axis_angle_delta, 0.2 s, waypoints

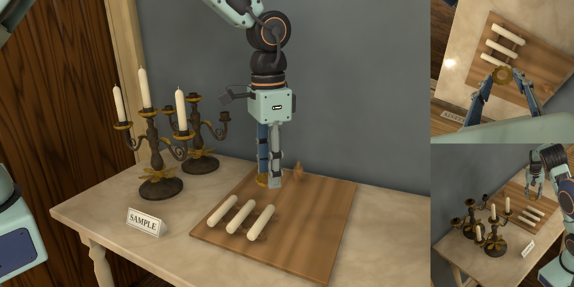R 513 -188 140, 0 -1 -100, 55 83 -1, 55. Camera 74 -523 428, 61 70 -37, 73 -68 -8

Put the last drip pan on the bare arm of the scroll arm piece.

position: 2.0 4.3 2.5; rotation: 0.29 -0.34 -0.89 0.8; gripper: 4.6
